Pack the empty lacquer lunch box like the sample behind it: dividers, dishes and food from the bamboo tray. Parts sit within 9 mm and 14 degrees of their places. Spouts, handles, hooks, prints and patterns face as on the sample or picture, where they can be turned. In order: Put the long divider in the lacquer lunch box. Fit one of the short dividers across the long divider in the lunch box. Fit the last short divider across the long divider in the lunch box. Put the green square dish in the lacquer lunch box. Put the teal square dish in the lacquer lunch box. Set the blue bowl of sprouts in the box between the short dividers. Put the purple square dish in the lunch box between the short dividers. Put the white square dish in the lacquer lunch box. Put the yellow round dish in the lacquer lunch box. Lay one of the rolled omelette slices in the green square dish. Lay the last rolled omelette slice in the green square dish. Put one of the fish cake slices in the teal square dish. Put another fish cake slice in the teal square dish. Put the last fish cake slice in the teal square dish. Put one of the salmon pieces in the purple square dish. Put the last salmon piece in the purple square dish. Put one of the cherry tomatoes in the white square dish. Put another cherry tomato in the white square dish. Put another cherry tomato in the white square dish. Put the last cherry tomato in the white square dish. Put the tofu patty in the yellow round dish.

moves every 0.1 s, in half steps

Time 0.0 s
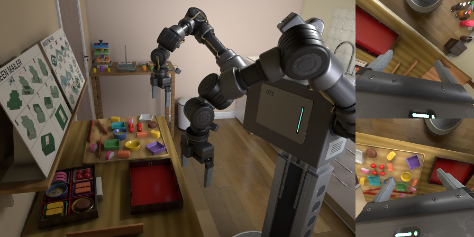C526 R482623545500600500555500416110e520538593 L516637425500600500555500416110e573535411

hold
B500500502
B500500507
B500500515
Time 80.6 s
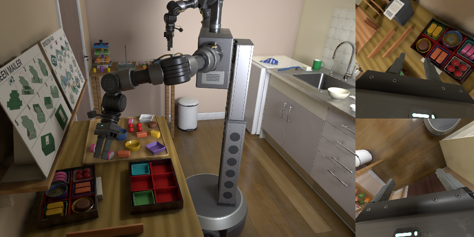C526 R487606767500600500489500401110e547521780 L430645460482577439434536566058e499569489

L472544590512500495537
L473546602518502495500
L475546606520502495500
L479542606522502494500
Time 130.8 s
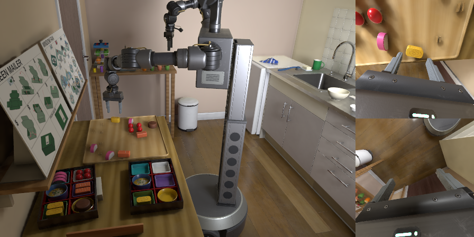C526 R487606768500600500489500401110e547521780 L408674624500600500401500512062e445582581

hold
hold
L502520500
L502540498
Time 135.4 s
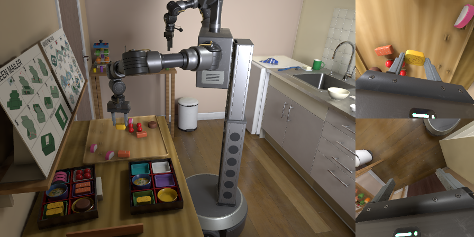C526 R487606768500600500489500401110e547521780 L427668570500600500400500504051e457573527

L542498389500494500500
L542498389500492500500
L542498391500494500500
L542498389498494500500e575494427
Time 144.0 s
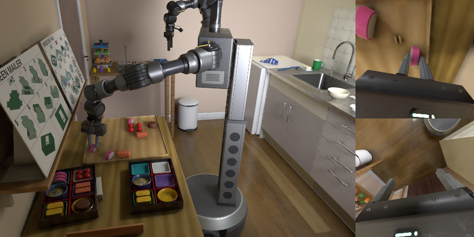C526 R487606768500600500489500401110e547521780 L397684543485599502402485510025e459587525

L500500500500500500497
hold
L500502500500500500497
hold
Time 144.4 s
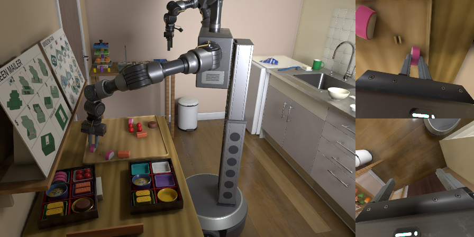C526 R487606768500600500489500401110e547521780 L397684543485599502402485510019e459587525

hold
hold
L500500500500500500497
L500500500500500500509
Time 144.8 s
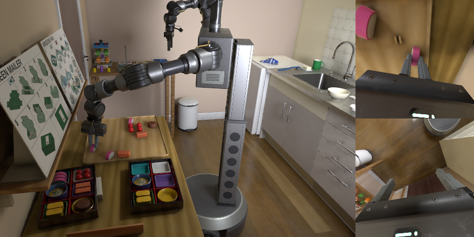C526 R487606768500600500489500401110e547521780 L397684543485599502402485510017e459587525

L500500500500500502497
hold
L502500500500500500500
hold
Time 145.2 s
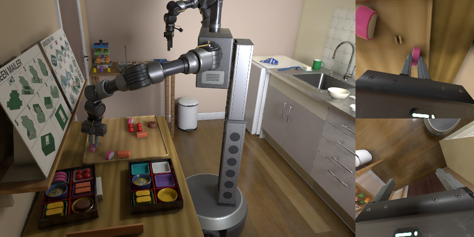C526 R487606768500600500489500401110e547521780 L397684543484599502402484510016e459587524

hold
hold
hold
L500476500
L506452496500502500500
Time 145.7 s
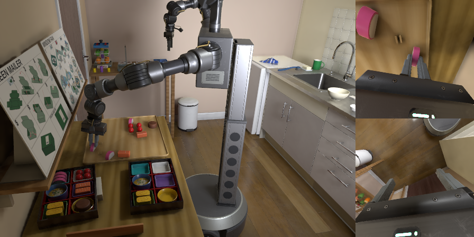C526 R487606768500600500489500401110e547521780 L397683543485599502402485510015e459586524

L523432484500506500500
L548428471500512498500
L560444464500522498500
Re500500500 L563466461500532496500e546468447
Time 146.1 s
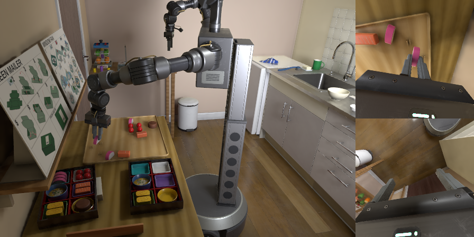C526 R487606768500600500489500401110e547521780 L406669537485599503403485521015e467578514

L561486462498538494500
L560494464498540494500
L558500464498540494500
L560500464500540494500
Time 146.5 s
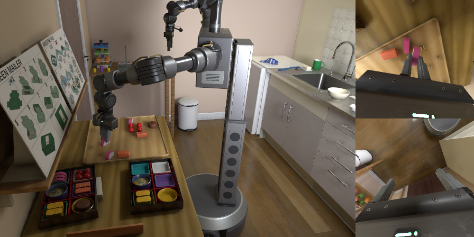C526 R487606768500600500489500401110e547521780 L418668529490599505413489547015e475575505

L561500462498540496500
L561500462498538496500
L560500464498538496500
L560502464498538494500
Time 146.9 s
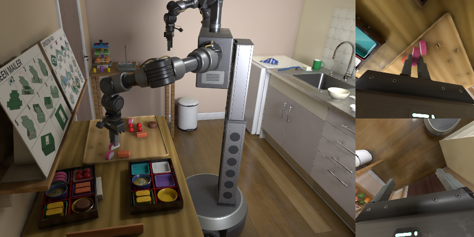C526 R487606768500600500489500401110e547521780 L430668522494600505428492569015e484574497

L560502464496540496500
L559502462496540496500
L559502462496538496500
L561504462496538496500
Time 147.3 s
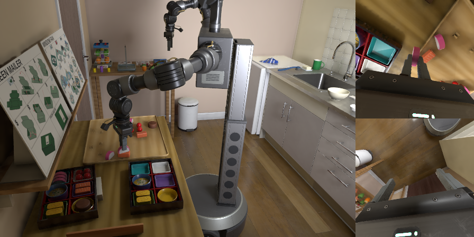C526 R487606768500600500489500401110e547521780 L442669514498600503450496586015e494575491

L561504462496538498500
L559506462496538498500
L559506462496536498500
L557506462496532498500
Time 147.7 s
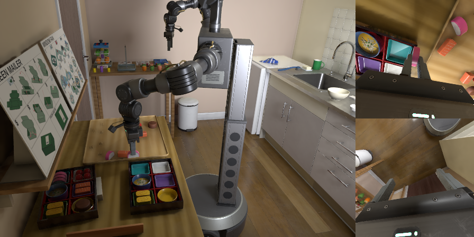C526 R487606768500600500489500401110e547521780 L454670506499600501474499597015e505576486

L550506466498522498500
L536504477498512498500
L519502489
hold
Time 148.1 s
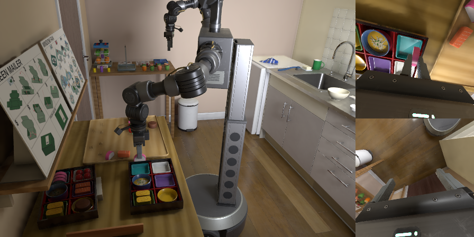C526 R487606768500600500489500401110e547521780 L461671502500600500482500598015e513578484

hold
hold
hold
hold
L500516500
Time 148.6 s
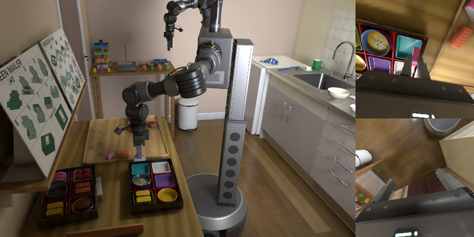C526 R487606768500600500489500401110e547521780 L461671502500600500482500598015e513578484

L500532500
L500542500
L500542500
L502536500
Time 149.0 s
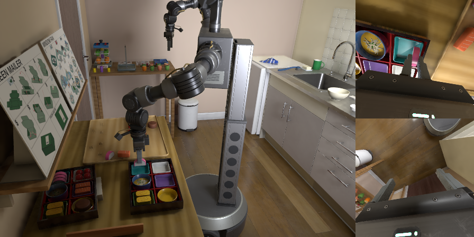C526 R487606768500600500489500401110e547521780 L461677502501600500482500598015e510579484

L500526500
L500518500
L500512500
hold
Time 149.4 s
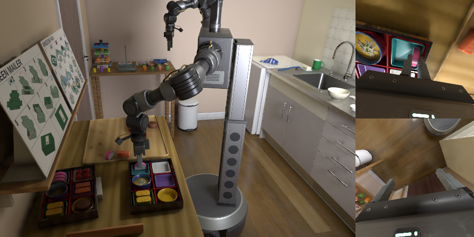C526 R487606768500600500489500401110e547521780 L461682502500600500482500598015e509580485

L500502500500500502504
hold
hold
L500500500
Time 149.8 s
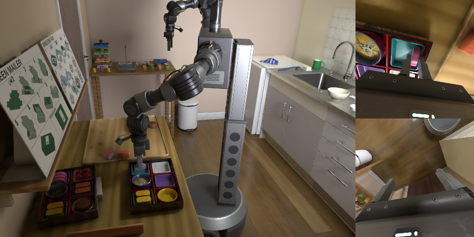C526 R487606768500600500489500401110e547521780 L461683502500600500482500598019e509580485

hold
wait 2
L500476500
L494454504500498500500
L475450518500486500500
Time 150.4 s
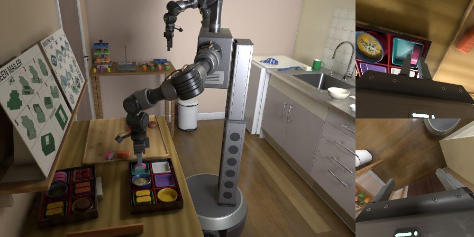C526 R487606768500600500489500401110e547521780 L460680502499600500482500598019e511579484

L454464529500472498500
L444480534500462498500
L444492534500460500507
L448498532500458500500
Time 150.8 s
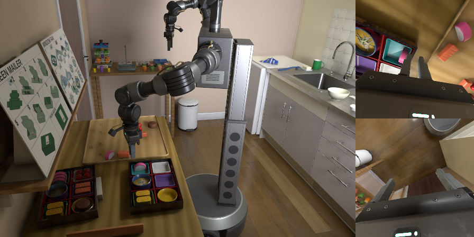C526 R487606768500600500489500401110e547521780 L451673508500600500459500591019e501578488

L452498529500458500500
L454498531500458500500
L452498531500460500500
L450500532500460500500
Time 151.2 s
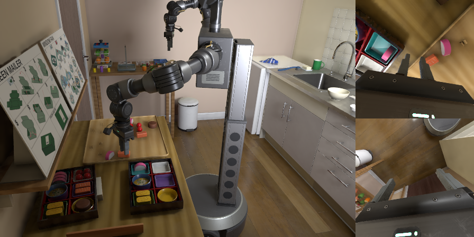C526 R487606768500600500489500401110e547521780 L441673514500600500434500575026e491578493

L450502532500460500500
L452502531500458502500
L452502529500458500500
L452502529500460500500
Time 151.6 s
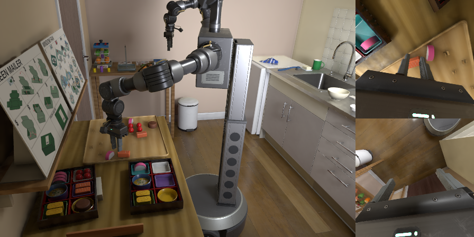C526 R487606768500600500489500401110e547521780 L431674521500600500415500553026e481579499

L450502532500462500500
L456502529500472500500
L466502522500484500500
L481500511500492502500
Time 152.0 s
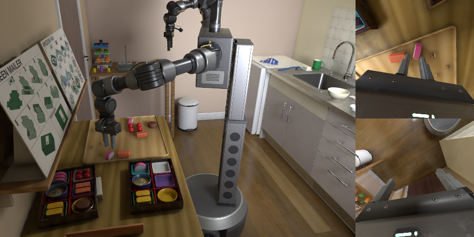C526 R487606768500600500489500401110e547521780 L422674527501600500406501535026e473580506

hold
hold
hold
hold
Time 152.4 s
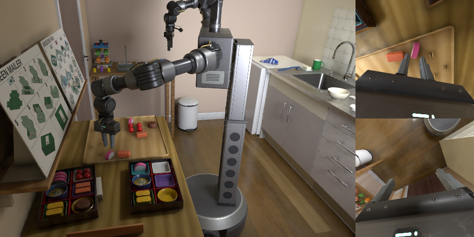C526 R487606768500600500489500401110e547521780 L421674527500600500406500534026e473580507

hold
L500520500500502500500
L500540498500504500500
L500548498
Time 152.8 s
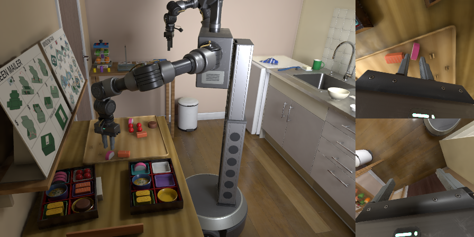C526 R487606768500600500489500401110e547521780 L421678527500600500406500535026e472582507

L498538500500502500500
L500526500
L500514500
hold
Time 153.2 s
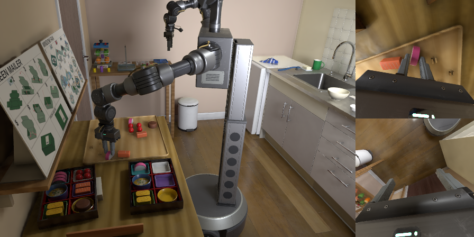C526 R487606768500600500489500401110e547521780 L421684527500600500407500536026e471585509

hold
L500500500500500500497
hold
L500502500500500500496
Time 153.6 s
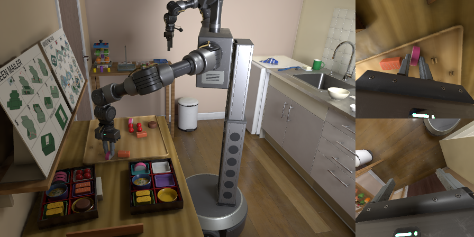C526 R487606768500600500489500401110e547521780 L421684527500600500407500536023e471586509

hold
L502500500500500500497
hold
L500500500500500500497
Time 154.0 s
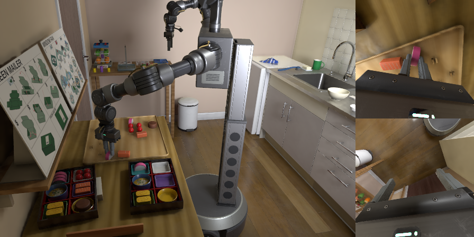C526 R487606768500600500489500401110e547521780 L421684527500600500407500536019e471586509

hold
L500500500
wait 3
L502478498
L506454496500502500500e509470487
